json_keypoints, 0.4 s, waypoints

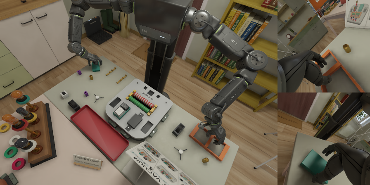R 266 -395 35, 0 0 -100, -65 76 0, 68, tips 13 -1 105, 20 79 106, 5 80 106, -8 34 55, -18 33 50. L 426 520 61, 0 0 -100, -28 -96 0, 32, tips 13 -17 104, 20 -61 105, 5 -61 105, -8 -34 56, -18 -33 50. Base. Camera 833 251 813, -52 -24 -82, -47 88 4
{"right": {"points": [266.0, -394.7, 154.6, 294.3, -428.4, 34.7, 237.3, -361.7, 34.5], "thumb": [13.2, -0.8, 104.8], "index": [20.3, 79.4, 105.6], "middle": [5.1, 79.8, 105.6], "ring": [-8.2, 33.8, 55.3], "little": [-18.1, 33.1, 50.3]}, "left": {"points": [426.6, 520.2, 180.6, 419.2, 495.1, 60.6, 433.6, 544.7, 60.5], "thumb": [12.6, -17.1, 104.2], "index": [19.6, -61.4, 105.1], "middle": [5.2, -61.4, 104.9], "ring": [-8.4, -33.8, 55.6], "little": [-18.3, -32.9, 50.3]}, "base": [0.0, 0.0, 0.000]}

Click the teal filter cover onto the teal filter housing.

{"right": {"points": [265.8, -394.8, 137.2, 291.0, -422.9, 17.1, 241.4, -364.9, 17.3], "thumb": [12.8, 5.4, 104.7], "index": [20.3, 73.2, 105.5], "middle": [5.0, 73.0, 105.6], "ring": [-8.3, 33.9, 54.7], "little": [-17.9, 33.2, 50.3]}, "left": {"points": [426.7, 520.1, 180.6, 419.3, 494.9, 60.6, 433.7, 544.7, 60.5], "thumb": [12.7, -16.3, 104.4], "index": [19.6, -60.9, 105.3], "middle": [5.2, -61.5, 104.9], "ring": [-8.4, -33.8, 56.2], "little": [-18.1, -32.9, 50.4]}, "base": [-0.1, 0.1, 0.000]}
